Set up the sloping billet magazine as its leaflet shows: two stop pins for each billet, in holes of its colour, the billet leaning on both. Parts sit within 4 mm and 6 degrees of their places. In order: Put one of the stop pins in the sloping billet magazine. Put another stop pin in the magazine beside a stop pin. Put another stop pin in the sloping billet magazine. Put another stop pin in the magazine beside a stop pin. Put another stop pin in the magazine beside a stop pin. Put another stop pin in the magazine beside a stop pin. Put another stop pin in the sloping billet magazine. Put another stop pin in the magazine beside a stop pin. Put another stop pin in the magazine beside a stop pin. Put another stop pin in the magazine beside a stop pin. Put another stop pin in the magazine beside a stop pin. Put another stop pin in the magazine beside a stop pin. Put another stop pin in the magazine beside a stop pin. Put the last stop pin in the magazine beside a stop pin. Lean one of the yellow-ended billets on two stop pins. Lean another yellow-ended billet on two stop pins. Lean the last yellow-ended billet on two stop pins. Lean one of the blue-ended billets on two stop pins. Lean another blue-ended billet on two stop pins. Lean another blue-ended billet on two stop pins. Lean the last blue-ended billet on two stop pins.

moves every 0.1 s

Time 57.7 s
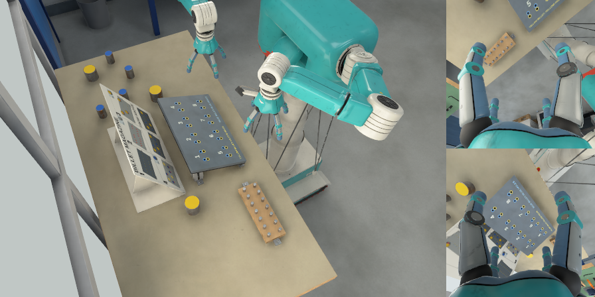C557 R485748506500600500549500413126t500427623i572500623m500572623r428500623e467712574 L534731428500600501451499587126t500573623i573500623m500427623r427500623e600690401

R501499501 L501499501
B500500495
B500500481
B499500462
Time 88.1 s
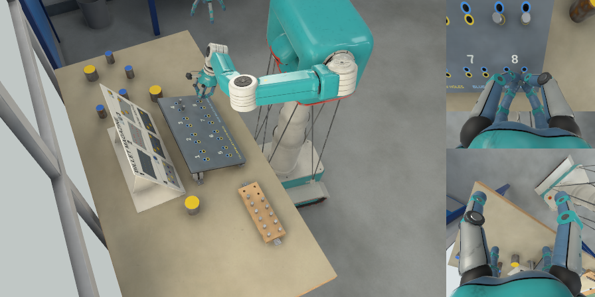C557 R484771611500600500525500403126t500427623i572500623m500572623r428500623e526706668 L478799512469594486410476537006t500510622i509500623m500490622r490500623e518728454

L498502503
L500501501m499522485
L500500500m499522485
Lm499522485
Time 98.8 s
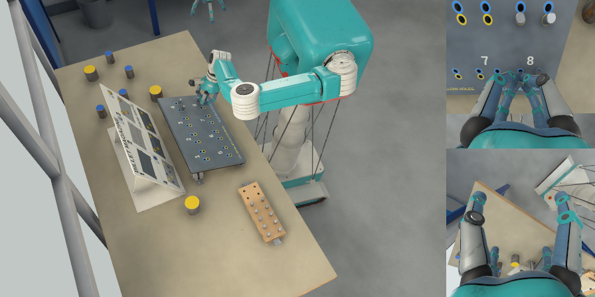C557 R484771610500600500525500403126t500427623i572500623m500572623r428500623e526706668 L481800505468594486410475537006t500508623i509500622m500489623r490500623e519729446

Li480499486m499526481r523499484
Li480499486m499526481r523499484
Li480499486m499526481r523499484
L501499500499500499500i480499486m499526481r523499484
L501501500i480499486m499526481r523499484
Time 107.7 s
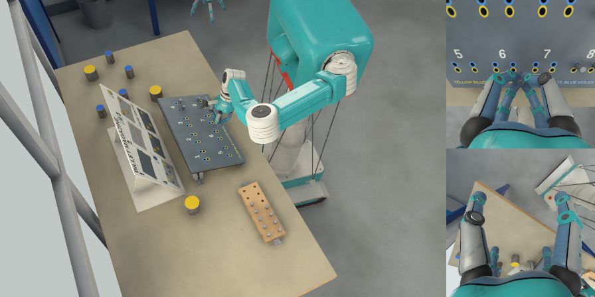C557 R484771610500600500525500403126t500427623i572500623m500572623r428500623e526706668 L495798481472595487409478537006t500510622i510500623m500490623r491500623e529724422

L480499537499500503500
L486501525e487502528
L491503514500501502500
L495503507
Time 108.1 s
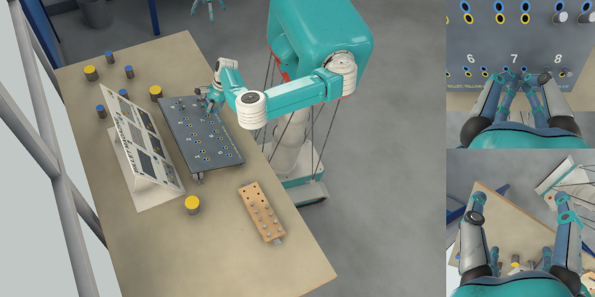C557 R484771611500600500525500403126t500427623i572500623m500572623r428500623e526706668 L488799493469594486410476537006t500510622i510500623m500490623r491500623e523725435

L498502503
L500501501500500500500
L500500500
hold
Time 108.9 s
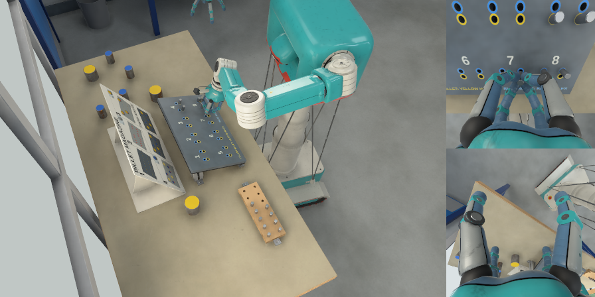C557 R484771610500600500525500403126t500427623i572500623m500572623r428500623e526706668 L486800494469594486411476538006t500510622i510500623m500490623r491500623e523726436

L500503500
L499504500
L499505499i477501484m501522485r522501485
L499505499
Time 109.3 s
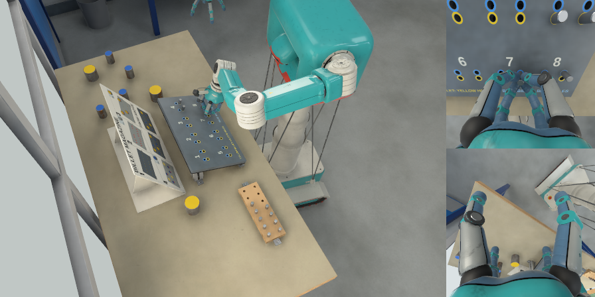C557 R484771610500600500525500403126t500427623i572500623m500572623r428500623e526706668 L486802494469594486410476537006t500510622i510500623m500490623r491500623e522728436

hold
hold
hold
L500501499
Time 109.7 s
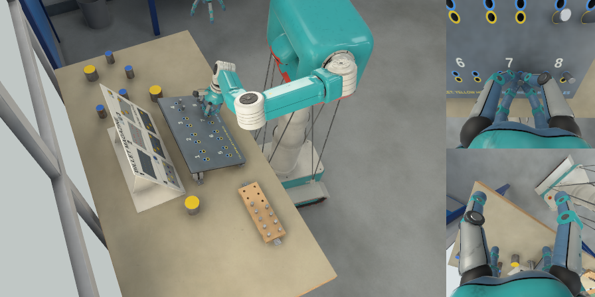C557 R484771610500600500525500403126t500427623i572500623m500572623r428500623e526706668 L486803493469594486410476537006t500510622i510500622m500490623r491500623e522728436

L499504499
L499503500
L500501500t500488493i482501489m501517490r517501490
Lt500496498i494500497m500506497r506500497
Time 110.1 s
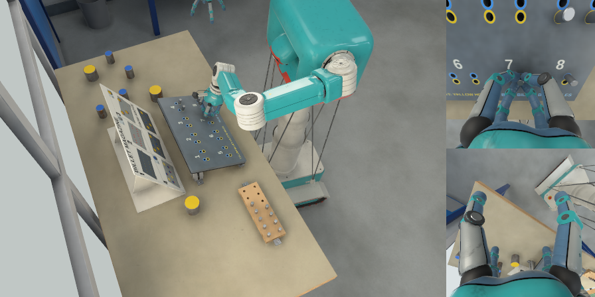C557 R484771610500600500525500403126t500427623i572500623m500572623r428500623e526706668 L485805493469594486410476537006t500510622i510500623m500490623r491500623e522729436

Lt500501500i501500500m500499500r499500500
L500499500t500502500i502500500m500498500r498500500
Lt500503500i503500500m500497500r497500500
Lt500504500i504500500m500496500r496500500
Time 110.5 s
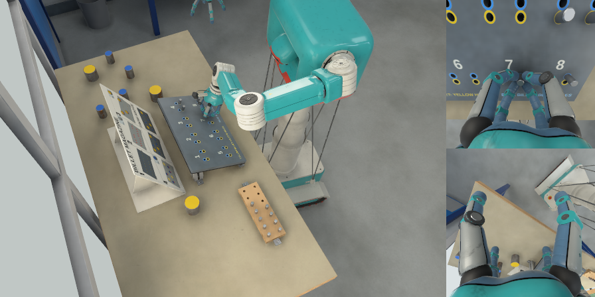C557 R484771610500600500525500403126t500427623i572500623m500572623r428500623e526706668 L485805493469594486410476537012t500513623i513500623m500487623r488500623e523729436

Lt500505500i505500500m500494500r494500500
hold
L502495501m500497500r497500500
L504489502
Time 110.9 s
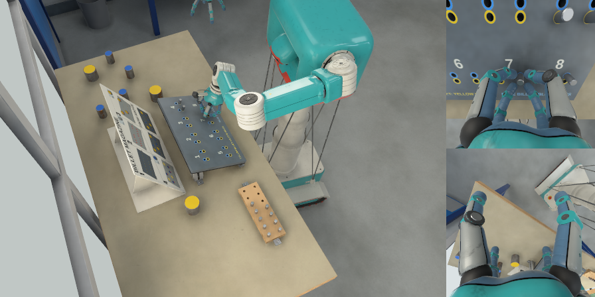C557 R484771610500600500525500403126t500427623i572500623m500572623r428500623e526706668 L485804493469594486410476537022t500517623i517500623m500482623r483500623e522729436

L506485499
L507487494
L510490485501500499500
L514494472501500498500
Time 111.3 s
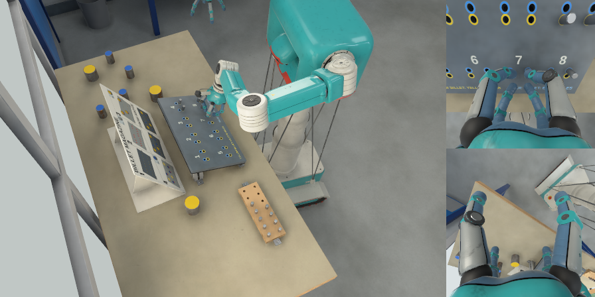C557 R484771611500600500525500403126t500427623i572500623m500572623r428500623e526706668 L489799489470594486410476537022t500518623i518500623m500482623r483500623e524726432

L517497461501500497500
L519499454502500497500
L521501452502500496500
Re500499500 L521502452502500495500e534491460
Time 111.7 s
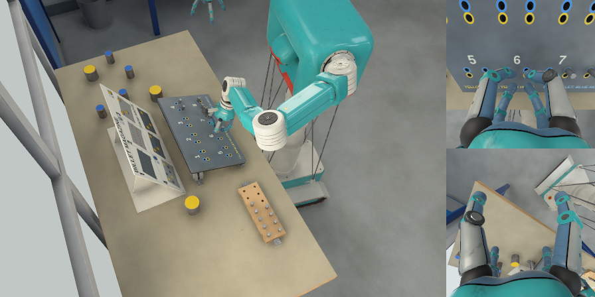C557 R484771610500600500525500403126t500427623i572500623m500572623r428500623e526706668 L498799469475596489409480536022t500518623i518500623m500482623r483500623e535723414

L521502451503500495500e537489462
L521502450503500495500e542490463
L522502451502500495500e541491470
L522502452502500495500e541489474
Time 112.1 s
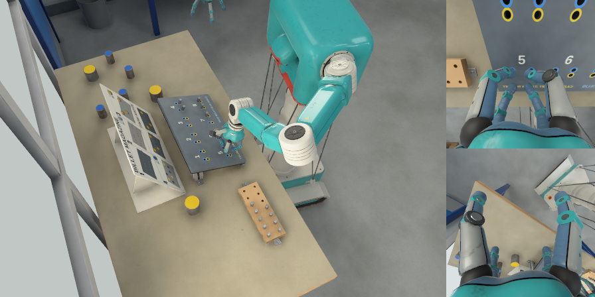C557 R484771610500600500525500403126t500427623i572500623m500572623r428500623e526706668 L508801447482598493408485535022t500518623i518500623m500482623r483500623e553719399

L521502453503500494500
L520501451503500494500
L521503450502500494500
L520502451502500494500
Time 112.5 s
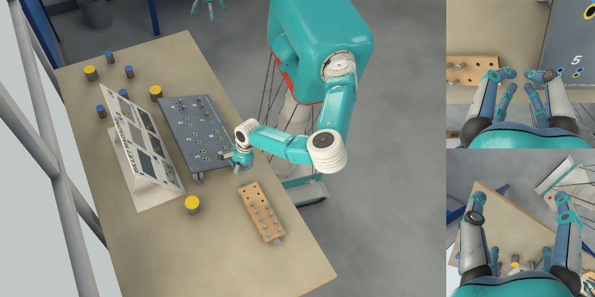C557 R484771610500600500525500403126t500427623i572500623m500572623r428500623e526706668 L517802426490599497407492535022t500518623i518500623m500482623r483500623e572715390

L520502452502500494500
L520503451502501495500
L517505454502501495500
L514507459501500496500
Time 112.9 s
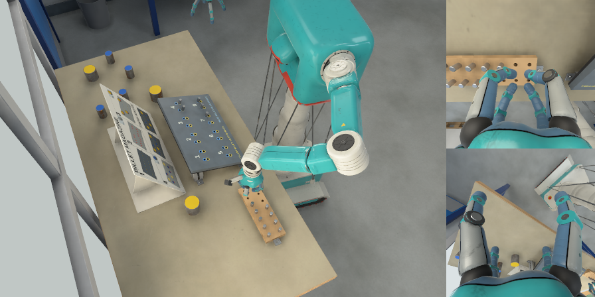C557 R484771610500600500525500403126t500427623i572500623m500572623r428500623e526706668 L525805405498600501406498535022t500518623i518500623m500482623r483500623e584713388

L510508469
L506507481500500499500
L503506490500500499500
L502504496
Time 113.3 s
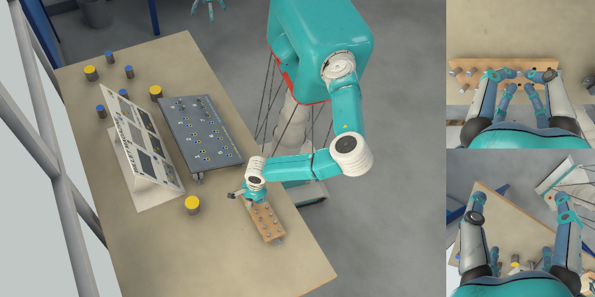C557 R484771610500600500525500403126t500427623i572500623m500572623r428500623e526706668 L528808398500600501406499535022t500518623i518500623m500482623r483500623e587714387

L501502499e496498501
Le496498501
L500499500
hold
hold
